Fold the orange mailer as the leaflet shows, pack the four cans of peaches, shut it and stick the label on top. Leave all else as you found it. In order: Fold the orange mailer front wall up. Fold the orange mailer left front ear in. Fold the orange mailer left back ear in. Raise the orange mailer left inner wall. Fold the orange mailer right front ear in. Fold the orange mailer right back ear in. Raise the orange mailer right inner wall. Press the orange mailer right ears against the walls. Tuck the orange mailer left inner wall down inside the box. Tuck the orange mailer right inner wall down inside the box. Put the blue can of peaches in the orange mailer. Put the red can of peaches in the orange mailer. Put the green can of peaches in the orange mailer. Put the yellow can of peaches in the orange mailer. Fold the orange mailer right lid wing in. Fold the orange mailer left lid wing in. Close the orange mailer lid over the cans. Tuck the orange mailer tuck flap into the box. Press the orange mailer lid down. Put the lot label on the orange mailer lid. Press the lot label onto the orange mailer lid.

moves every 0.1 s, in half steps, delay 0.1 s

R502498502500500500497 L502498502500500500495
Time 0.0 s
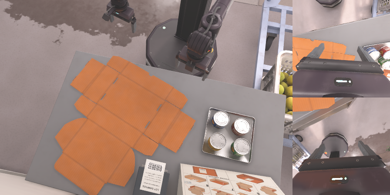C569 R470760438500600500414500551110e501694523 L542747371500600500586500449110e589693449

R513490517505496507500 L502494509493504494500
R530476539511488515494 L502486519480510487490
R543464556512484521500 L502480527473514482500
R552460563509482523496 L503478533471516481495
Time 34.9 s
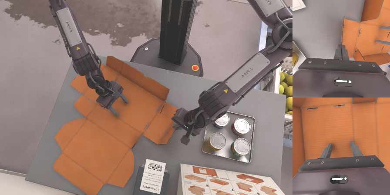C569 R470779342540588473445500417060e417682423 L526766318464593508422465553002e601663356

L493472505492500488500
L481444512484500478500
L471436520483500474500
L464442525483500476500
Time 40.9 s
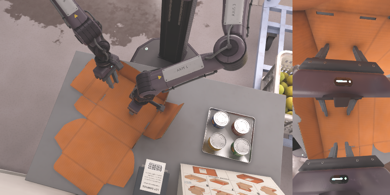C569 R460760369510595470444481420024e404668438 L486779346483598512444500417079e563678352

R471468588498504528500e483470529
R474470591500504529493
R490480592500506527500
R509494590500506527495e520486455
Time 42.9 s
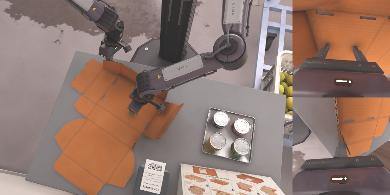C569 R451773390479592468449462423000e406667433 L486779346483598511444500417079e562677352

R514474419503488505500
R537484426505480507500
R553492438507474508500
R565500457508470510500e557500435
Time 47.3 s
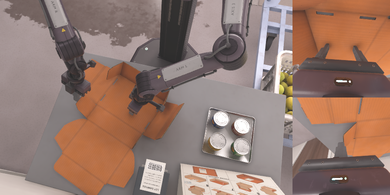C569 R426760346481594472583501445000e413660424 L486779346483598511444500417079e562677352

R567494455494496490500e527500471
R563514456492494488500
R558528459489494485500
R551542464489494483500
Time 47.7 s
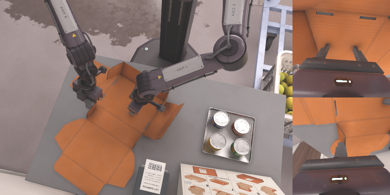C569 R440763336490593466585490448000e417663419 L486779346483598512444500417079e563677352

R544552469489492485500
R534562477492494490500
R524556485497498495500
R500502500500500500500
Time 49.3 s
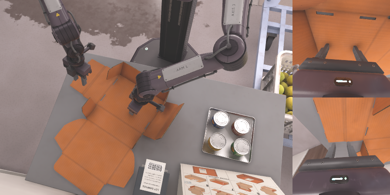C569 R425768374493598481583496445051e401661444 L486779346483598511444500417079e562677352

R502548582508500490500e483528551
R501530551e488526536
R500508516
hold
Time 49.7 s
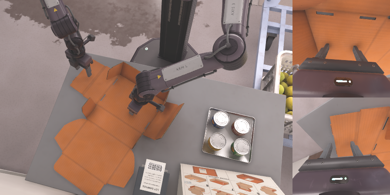C569 R424775386497599485583494445060e398665452 L486779346483598511444500417079e562677352

hold
hold
hold
R501522496
R501538494
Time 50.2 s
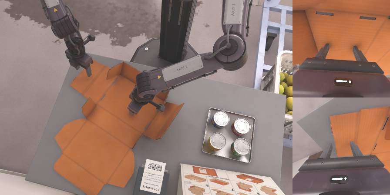C569 R425775386497599485583494445060e398666451 L486779346483598511444500417079e562677352

R505530495
R508510493
R512504492
R517502489
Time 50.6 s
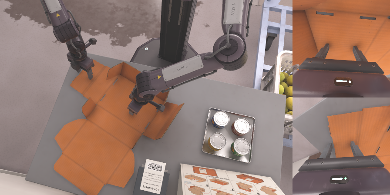C569 R425780385496599486583495445061e399668448 L486779346483598511444500417079e562677352

R517494489499498496500
R512484492
R514466491493500492500
R519456488490500488500
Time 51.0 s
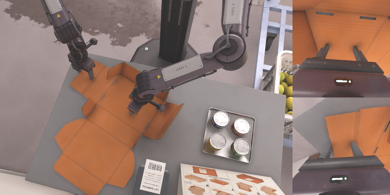C569 R426778384497599486583495445062e399666449 L486779346483598511444500417079e562677352

R524452485488500481500
R527452481486500479500
R531456480487498483500
R536460477490498488500
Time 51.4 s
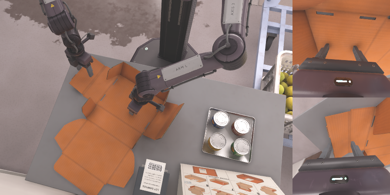C569 R429768383508597478582481445062e396664457 L486779346483598511444500417079e562677352

R539468474494500490500
R534478477
R502492498e499492512
R466508523498500498500
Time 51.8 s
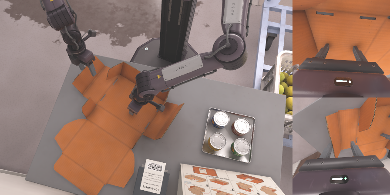C569 R434761379511596476581477446060e397662457 L486779346483598511444500417079e562677352

R452532534505500507500
R454556531509500514500
R477566511502500502500
R497564495492500488500
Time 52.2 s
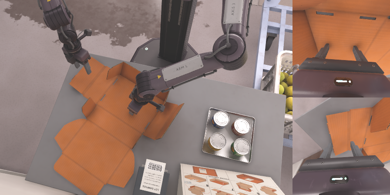C569 R425770385506598479582483446060e396665459 L486779346483598511444500417079e562677352

R513536488490500488500
R521502486
R524474485495500495500
R523460487494500490500
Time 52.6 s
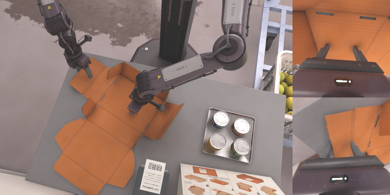C569 R427775383513596475581475447061e396667460 L486779346483598511444500417079e562677352

R525456487492500488500
R523458489492500490500
R514474493495500493500e499488506
Re500494498
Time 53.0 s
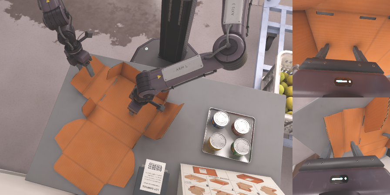C569 R432766381520593469579466448060e395665463 L486779346483598511444500417079e562677352

hold
R500502498500500500460
R502500498500500500460
R502500498500500500460
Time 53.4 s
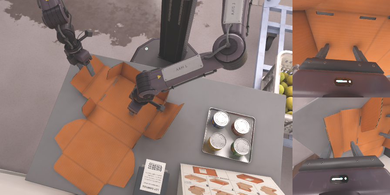C569 R432766381520593469578466448060e395665463 L486779346483598511444500417079e562677352

hold
R500500500500498500460
R500500498500498500460
R502500498500500500472
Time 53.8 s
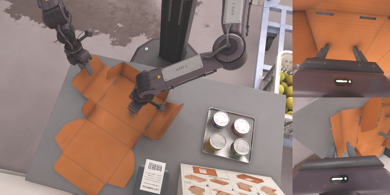C569 R432766381521593470579466449021e395665464 L486779346483598511444500417079e562677352

hold
hold
hold
hold
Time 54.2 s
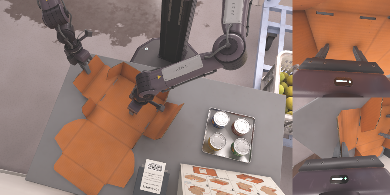C569 R432766380521593469579465449003e395665463 L486779346483598511444500417079e562677352

hold
hold
hold
R508474493510500512500
R519446486518500522500
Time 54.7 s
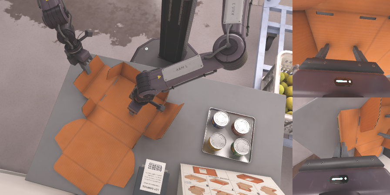C569 R432765380521593469578466448002e396664462 L486779346483598511444500417079e562677352

R529436480519500527500
R536442477517500526500e526456409
R541450472517498524500
R546456469517498524500
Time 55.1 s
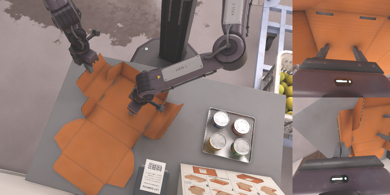C569 R440753375502598482583488445002e401656442 L486779346483598512444500417079e562677352

R550462466517500524500e570464384
R555466463517500524500e588452386
R560476460515498524500e608450391
R557490463514498521520e612458408
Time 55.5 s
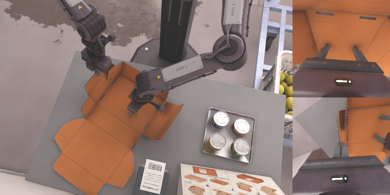C569 R451747368484599495583510445002e420647419 L486779346483598512445500417079e562677352

R538496476507498514500e573476448
Re526492483
hold
hold
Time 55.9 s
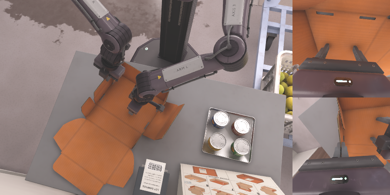C569 R457746364476597500582521446015e430644412 L486779346483598512445500417079e562677352

hold
R496498499500502498503
R481478502500508498500e497474512
R465458502498514498508e491458523
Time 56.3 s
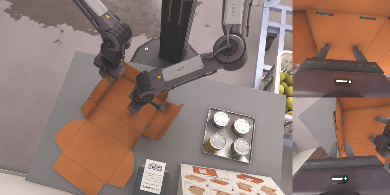C569 R456745364476597500581520445026e430641413 L486779346482598512445500417079e562677352

R464460496498524498500e488476518
R469476491499534496507e494494507
R474486486501536496500e506490499
R475490482501536496508e511492494
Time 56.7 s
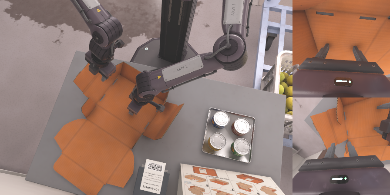C569 R449738363479598504569517429041e428637416 L486779346483598512445500417079e562677352

R476494478498536498500e508504492
R477498476498536498508e506514491
R477500474499536496500
R479502475499536496508
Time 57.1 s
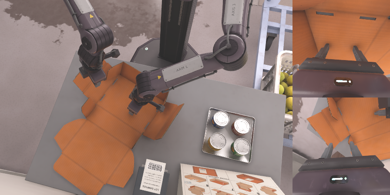C569 R444736358483598508547515413057e429639414 L486779346483598512445500417079e562677352

R479502475498536498500
R479504473498536498507
R479504473499536496500e518516482
R479504475499536496508e525510479
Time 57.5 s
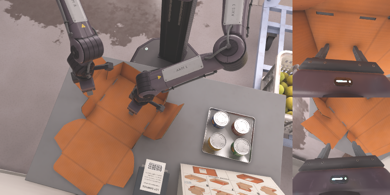C569 R439737352489599512521514403072e432643411 L486779346483598512445500417079e562677352

R481506475499534496500e523516480
R481508475499534496508
R481514475498536498500
R484520478498536498507
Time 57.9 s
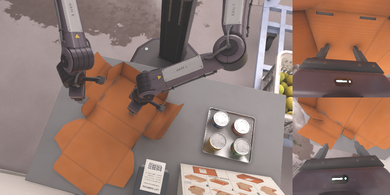C569 R435739346496599513495513401088e436647407 L486779346483598512445500417079e562677352

R489524483499536496500
R494528489499536496508
R497532493498536498500
R501534496498536498507
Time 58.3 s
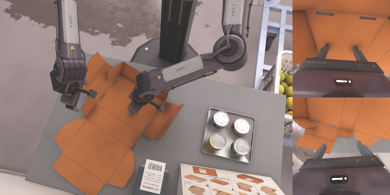C569 R433744342502599513468513406103e438655405 L486779346483598512445500417079e562677352

R504536499499534496500
R506542501499530496500
R509566504500518498500
R514582503500506500500
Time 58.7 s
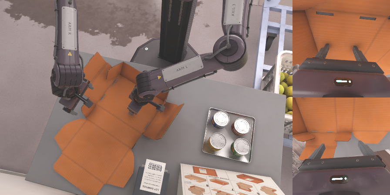C569 R434753342508599512446514417110e438663404 L486779346483598512445500417079e562677352

R512558503
hold
R500500502
hold
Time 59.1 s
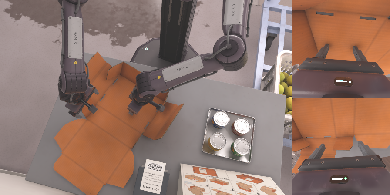C569 R436763342507599512446514417110e440668404 L486779346482598512445500417079e562677352

hold
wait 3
R501500504
hold
hold
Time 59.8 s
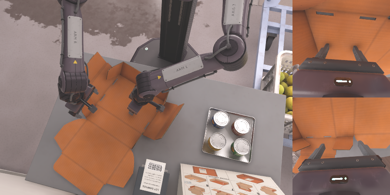C569 R436763342507599512446514417110e440668404 L486779346483598512445500417079e562677352

R500500502
R503510507
R507530514
R508526520500502500500
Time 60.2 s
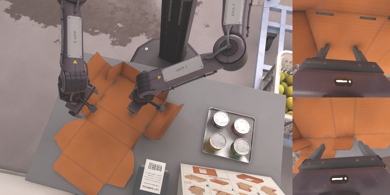C569 R436765343507599512446514417110e439669405 L486779346482598512445500417079e562677352

R509498523
R514476521
R515470524
R518472529
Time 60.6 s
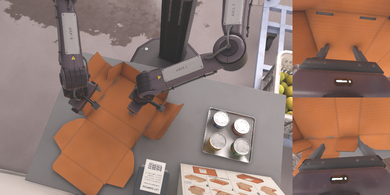C569 R438764347507599511445513418110e430665409 L486779346483598512445500417079e562677352

R520474531
R523480536
R524484538e478486516
R526490540e482488515
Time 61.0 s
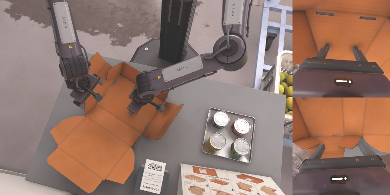C569 R442758352507599510445512417110e423661414 L486779346483598512445500417079e563677352

R526492540
R526496540
R524500540
R524504540e490488510
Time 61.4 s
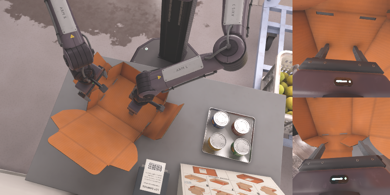C569 R447756360507599510445512417110e418659418 L486779346483598512445500417079e562677352

R524508538e494482507
R521514533497500503495e490498510
R513520525485500511500e482506518
R507522516483500513473
